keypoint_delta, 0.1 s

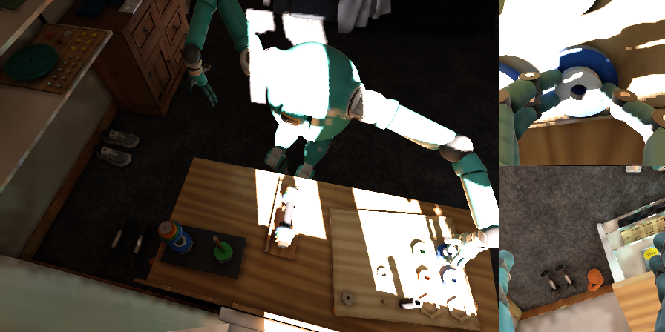R -262 991 917, -1 100 1, 82 1 -57, 126, tips 0 -75 146, 12 74 147, -12 74 147. L 725 1141 225, 1 100 0, 30 0 95, 35, tips 0 25 145, 12 -26 146, -12 -28 146. Base. Camera 1181, -4 88 48, 100 4 0

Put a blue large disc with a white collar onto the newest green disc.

R500500500t500500500i500500500m500500500 L500501500499499496502500505t500501500i500499500m500499500 B500500500
